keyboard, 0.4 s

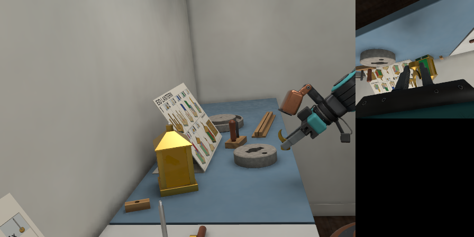R 277 324 973, -74 62 27, -34 0 -94, 26. Camera 445, -3 21 98, 99 13 0

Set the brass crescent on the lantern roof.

> a27 r81 w1 q8 x26
